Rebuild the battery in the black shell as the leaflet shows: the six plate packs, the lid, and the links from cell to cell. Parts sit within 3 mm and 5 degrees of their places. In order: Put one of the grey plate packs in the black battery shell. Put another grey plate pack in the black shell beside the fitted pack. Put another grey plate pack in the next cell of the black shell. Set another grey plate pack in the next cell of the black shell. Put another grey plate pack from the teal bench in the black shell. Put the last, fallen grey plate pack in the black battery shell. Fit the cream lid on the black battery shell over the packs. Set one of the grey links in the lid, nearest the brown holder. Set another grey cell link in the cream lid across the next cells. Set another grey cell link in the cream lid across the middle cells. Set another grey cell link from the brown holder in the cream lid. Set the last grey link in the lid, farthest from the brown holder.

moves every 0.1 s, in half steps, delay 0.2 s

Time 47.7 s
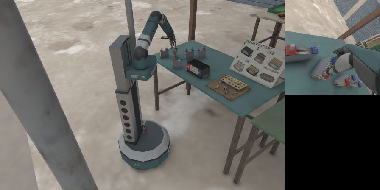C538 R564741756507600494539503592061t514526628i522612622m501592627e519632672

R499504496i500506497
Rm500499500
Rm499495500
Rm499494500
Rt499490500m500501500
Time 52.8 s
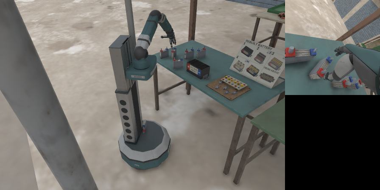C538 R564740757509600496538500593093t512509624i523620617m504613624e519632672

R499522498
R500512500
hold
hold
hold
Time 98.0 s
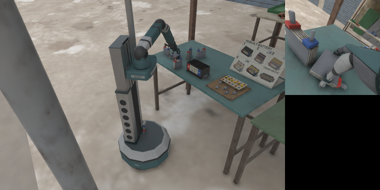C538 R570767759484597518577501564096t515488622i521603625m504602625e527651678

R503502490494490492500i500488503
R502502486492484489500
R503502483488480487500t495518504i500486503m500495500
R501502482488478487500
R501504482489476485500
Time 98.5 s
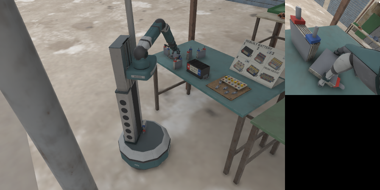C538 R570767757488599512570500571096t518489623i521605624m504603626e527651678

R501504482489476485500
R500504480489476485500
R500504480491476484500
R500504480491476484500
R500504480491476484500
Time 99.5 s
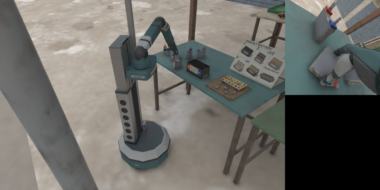C538 R571767747517598495534499594096t514492624i521604624m505603626e526646676

R501506484495486489500t500514503m499494501
R502506489495492494500
hold
R501506494
hold
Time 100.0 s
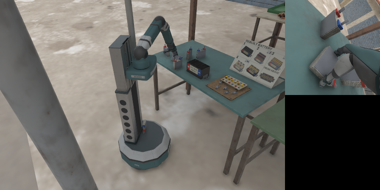C538 R571767745528596494522499598096t515492624i520604624m504603626e526644675

hold
Rt499523503i501480504m500491500
Rt500529503i501477504m500489500
R501506494i501476504
hold
Rm499488500
R499504496
R499496496
R502480496
R512460489
R527440476499500496500
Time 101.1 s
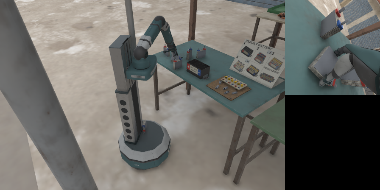C538 R571766744527596494522500598095t515492624i522602625m504602625e526643675

R539448459500502493500t502531502i498481502m500491500
R551470451499504491500t502515498i499490499m500495500
R545492460t502516495i499482495m500487499
R526504478498502497500t499498498i500510498m500491500
R510506490i501504499m500488500
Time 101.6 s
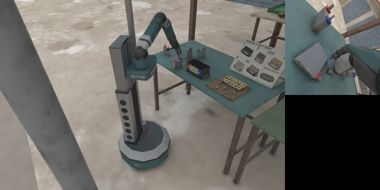C538 R581756735532594492524500597040t516527626i521576627m504588626e528635668

Ri501499500m500497501
Rm500492500
Rt500500499i500497500m500497500
R502500506t500501500i500497500m500494500
R508502514501502502500t500505499i500496499m500500499
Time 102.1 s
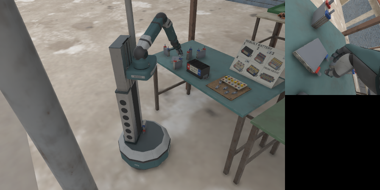C538 R583757733533594492524500597035t515523625i521572626m504574626e529635667

R514504522t500499500i500498500m500499500
R517506530501504504500t500499500m500498500
R516508533501504504500m500498500
R517510530502504503500
R514514522
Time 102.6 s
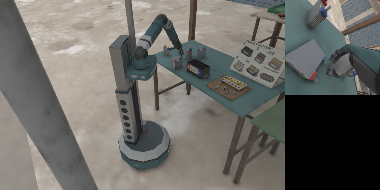C538 R586758739531595491526500597031t515524624i521570626m504571625e530639669

R507520512
R501524504500500500500
R498524501
R500524500
R500524500
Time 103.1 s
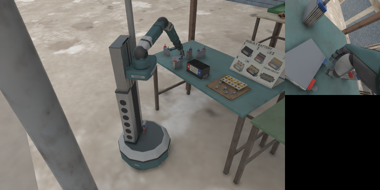C538 R588763743529595492527500596031t515524624i521570626m504570625e532646672

R500520500
R499518498
R499510498
hold
R500502500
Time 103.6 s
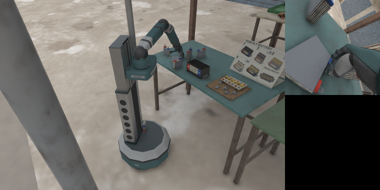C538 R588769743529595492527500596031t515524624i521570626m504570625e533651673

hold
Rt500502500i500497500m500498500
Rt500505500i500494500m500495500
R500506497
R500508497t500504500i500493500m500495500
Rt500504500i500493500m500495500
Rt500504500i500493499m500495500
Rt500504500i500491499m500495500
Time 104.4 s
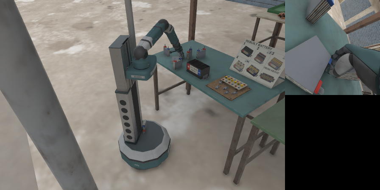C538 R588769744530595492527499596021t515528624i521565626m504565625e533651674

Rt500504500m500495500
Rt500504500i500494500m500495500
Rt500504500i500494500m500495500
Rt500504500i500494499m500495500
Rt500502499i500496498m500499499
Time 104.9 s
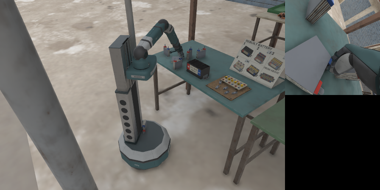C538 R588769744530595492527499596007t515534624i521556626m504557625e533651674

R499508496t501513496i499489496m500497498
Rt502523490i499484493m501494496
Rt503528487i499481491m501491495
hold
R499502496m500491496
R499496496t502526489
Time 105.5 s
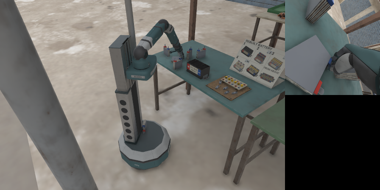C538 R588769744529595492528499596000t516538624i520552625m504554625e533651674

R499488498
R496478501500500500500t502523490i500484493m501492496
R494474502t502525489i500483492m501491496
R496474501t503520490m501496498
R494476502501500502500t503520490i494484493m500496498
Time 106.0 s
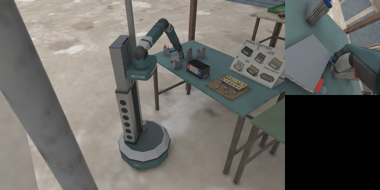C538 R588766743529595492528500596000t516544622i524550624m504548622e533649673

R492474503
R491474504
R490476503i496482491
R491480501t504520490
R492484503500500503500
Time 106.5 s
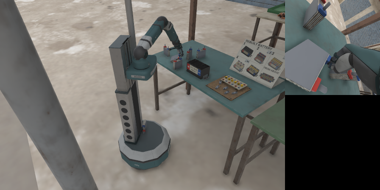C538 R586760744528596492528499596000t515544622i522550625m504547622e531643672

Rt503520491
R498494501
hold
Rt504521490m501496499
hold
R496494501i496482492m501496498
R494490502
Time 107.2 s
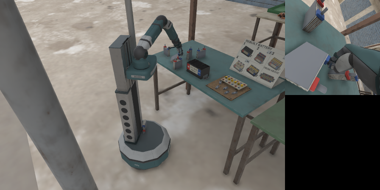C538 R585758744527596492528500596000t515545622i523550625m504547622e530642671

R490486503i496481491m501496498
R487482502501500502500
R487482502
R485482503500500503500
R485482503500500503500
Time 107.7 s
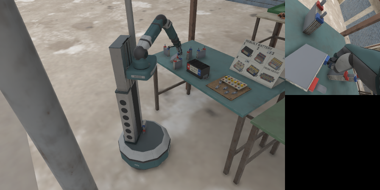C538 R583755745527596493528500596000t515544622i522550626m505547623e528639671

R484482505500500503500
R484484505
R484484505501500502500m500495497
R482486506501500502500
R482488506500500503500
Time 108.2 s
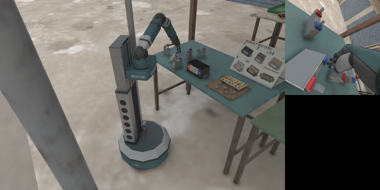C538 R579751746525597493528500596000t515545622i522550625m505547623e526636670

R485490503500500503500
R490492503
R493496500
hold
Ri497481491
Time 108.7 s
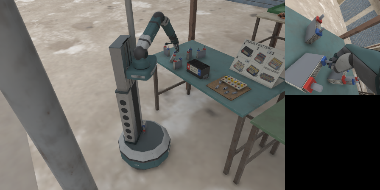C538 R576748747523597493528500596000t515545622i522550625m505547623e524634670

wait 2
R497500500
R496498501
R496498501501500502500
R494498499
R493496500
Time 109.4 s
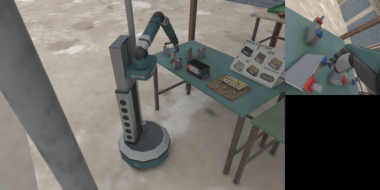C538 R575748747523597493527500596000t515545622i521550626m505547623e524634670

R491494501
R491494501
R491496501501500502500
R491496501
R491496501
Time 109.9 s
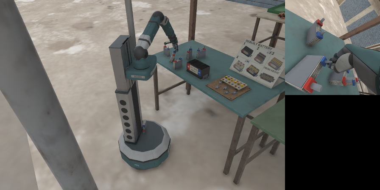C538 R573747748522597494528500596000t515545622i521550626m505547623e523633670

R492496503
R494496502t504521490i498482491
R494496502
hold
R497500500t503517492i499485493m499497498
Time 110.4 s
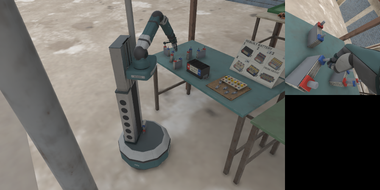C538 R571746748522597494527500596000t515545622i521550625m505547623e522632670

R497500500t502509496i500490496m499500500
Rt501501499i502495498m499502501
Rt501496500i503498499m499504502
Rt500496500i500499500
hold
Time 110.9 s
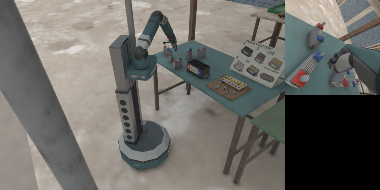C538 R570746748522597494527500596000t515544622i522551626m504549624e522632670

Ri500499500
Rt501508497i499494497m500497498
Rt503518493i498487494m501493497
Rt503521491i498486493m501492497
R500498500t503513494i498491495m501496498
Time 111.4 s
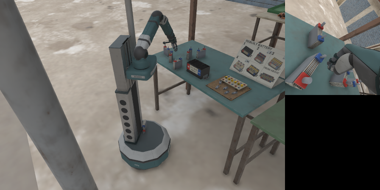C538 R570746748522597494527500596000t514541622i522549625m503551625e522632670

R500488500t502504497i501498498m500502499
R499472498498500501500t502486501i503515503m500517503
R483454490497498502500t501471503i502526503m500525502
R463442477496492501500t500470503i501523502m500520500
R437450462492486499500i500517500m500513499
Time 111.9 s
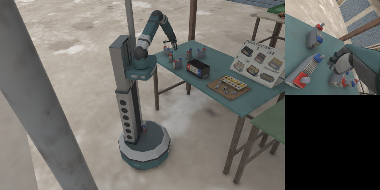C538 R570743748521598494527500596000t513543620i522553625m503555625e521630669

R413466449486480501500t500493501i499508499
R403482442483478500500i499503499
R398494441483476500500t501501501i499500499
R396500439483474500500
R396500439483472500500
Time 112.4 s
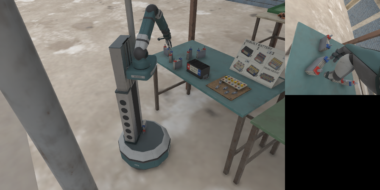C538 R552732737523597488513509599049t514514624i522579627m503578626e510616660

R395500441483470500500m501500500
R395502441483468500500i500499500
R395514441483468500500t501501500i499499499
R399530443484468499500
R409548450487470499500
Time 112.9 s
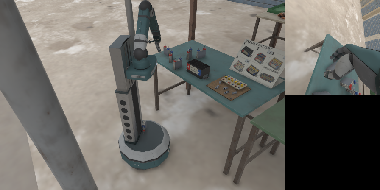C538 R522733718530593480484525595047t514515624i522578626m504578626e496606650

R422562458487472499500
R444554471490480500500
R464538484496490501500
R480520493498496501500
R490508497500498500500
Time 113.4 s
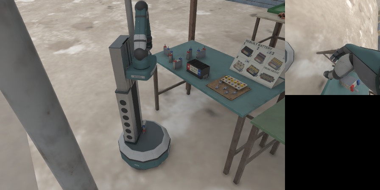C538 R503745707536591478462535586046t515516624i521577625m504578626e492609656

hold
hold
R514492495501508502500
R535486490502518503500
R565476480505534504500
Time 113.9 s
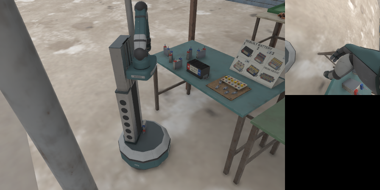C538 R502747706536591478462535585046t515516624i521577625m504578626e492609656

R592466473508548504500
R611460469509556506500
R619458463511558505500
R624456459511560505500
R624456456512560503500
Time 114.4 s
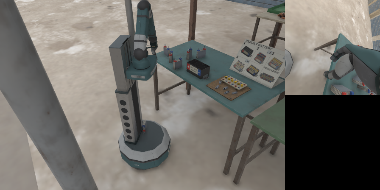C538 R519740701523594473492529595046t515516624i521577625m504578626e498605648

R623460448512560503500
R620466437512560503500
R615470423514560502500
R610474413516560501500
R600482402514560499500
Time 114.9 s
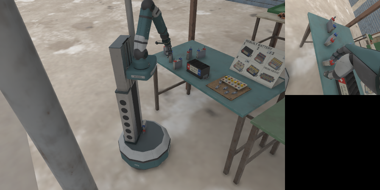C538 R553729687501598478550518585046t515516624i521577625m504578626e506600632

R591488394514560499500
R582494385514558499500
R576498380515558497500
R572498378515556497500
R569500378514556495500
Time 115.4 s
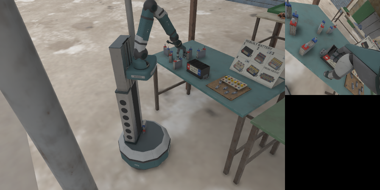C538 R576725662493600495588509547046t515516624i521577625m504578626e510599622

R569500378514554495500
R568500376514554495500
R561500374514552492500
R553502369514552492500
R542502368514552492500
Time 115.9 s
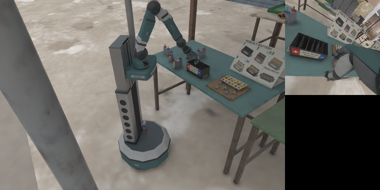C538 R594725632498599513600502497046t515516624i521577625m504578626e516601614

R531500366513550491500
R517500364513550491500
R506500362512550489500
R493502362512548489500
R483502364512548489500
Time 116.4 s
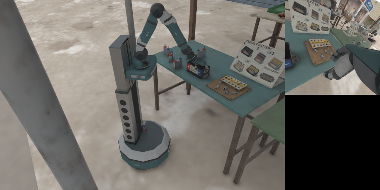C538 R603725602513596524589499455046t515516624i521577625m504578626e520603606

R475502364511548487500
R474502366511546487500
R474502366508546487500
R472502367508544487500
R472502374508540487500
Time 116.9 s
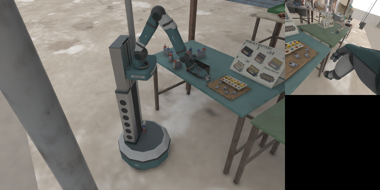C538 R600725567534591524561499421046t515516624i521577625m504578626e520604594

R473502386506536488500
R480500411505528489500
R485502442502518493500
R490500470
hold
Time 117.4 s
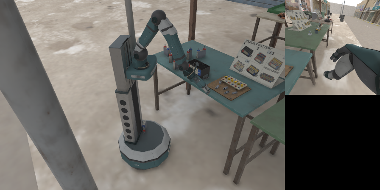C538 R595725536552584516528500404046t515516624i521577625m504578626e520608582

hold
hold
hold
B500500495
B500500486
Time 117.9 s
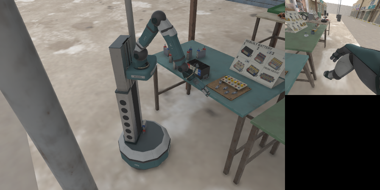C538 R594725534553584515526500404046t515516624i521577625m504578626e520608582

B500500475
B500500465
R499500498 B500500456
B500500448
B500500440
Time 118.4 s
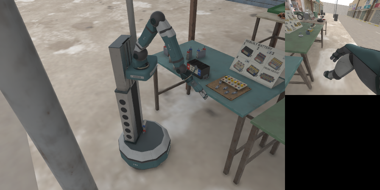C538 R587725523554584510518500402046t515516624i521577625m504578626e516608577

R499500498 B500500434
B500500429
B500500425
B500500423
B500500421
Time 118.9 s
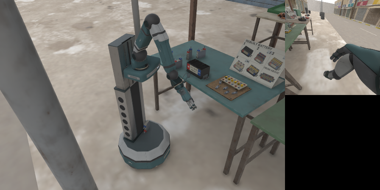C538 R564725500555584498496500400046t515516624i521577625m504578626e507608568

B500500421
B500500423
B500500426
B500500429
B500500435
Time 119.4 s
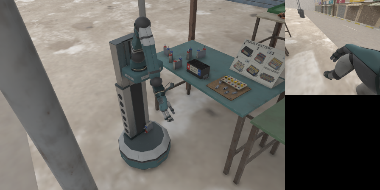C538 R526725477552584482467500406046t515516624i521577625m504578626e492608559

B500500441
R500500500 B500500448
B500500457
R500500500 B500500466
B500500476
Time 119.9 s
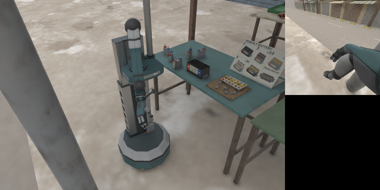C538 R491725468546584470445500416046t515516624i521577625m504578626e478608555

R500500500 B500500486
R503500500 B499500495
B495500499
B487500501
B479500501
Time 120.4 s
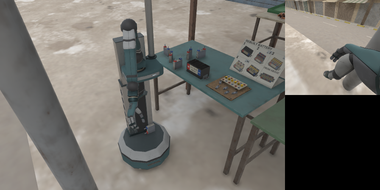C538 R479725467543584466439500421046t515516624i521577625m504578626e473608555

B471500500
B464500500
B457500500
B451500500
B445500500
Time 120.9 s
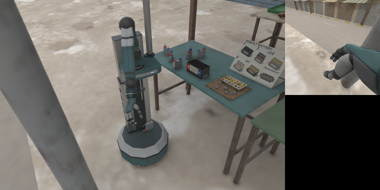C538 R475725478543584466439500421046t515516624i521577625m504578626e469608567

B441500500
B437500500
B433500500
B431500500
B430500500
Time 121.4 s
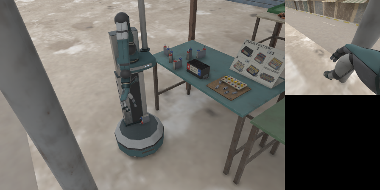C538 R465725507543584466439500421046t515516624i521577625m504578626e459608596

B430500500
B431500500
B433500500
B435500499
B438500499
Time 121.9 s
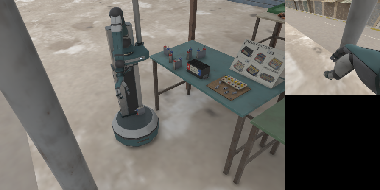C538 R450725548543584466439500421046t515516624i521577625m504578626e443608639

B443500500
B448500500
B453500500
B460500500
B467500500
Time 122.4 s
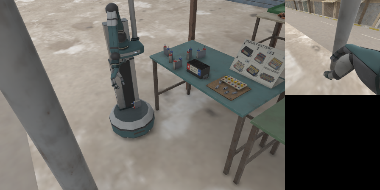C538 R439725577543584466439500421046t515516624i521577625m504578626e433608668

B474500500
B482500500
B491500500
B497500501
B500500507
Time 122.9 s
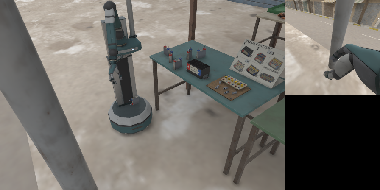C538 R435725591543583466439500421046t515516624i521577625m504578626e429608679

B501500515
B501500523
B500500531
B500500539
R501500502 B500500547
